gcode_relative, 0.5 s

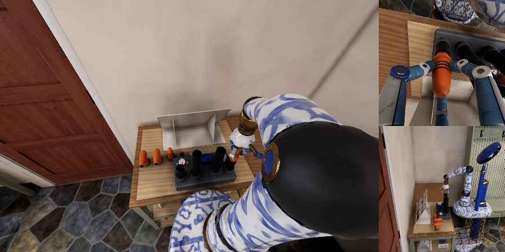R 320 -121 252, 2 -1 -100, 35 94 -1, 28, tips 0 -21 146, 18 10 146, -20 11 146. Base. Camera 19 138 779, 68 -11 -73, -16 -99 0

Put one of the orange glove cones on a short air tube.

G91 G1 X-0.1 Y0.2 Z-25.6 A0.0 B0.0 C0.0 S12.6
M100 (thumb) 0.0 1.6 -0.9
M100 (index) -0.6 -1.0 -0.7
M100 (middle) 1.0 -0.9 -0.9
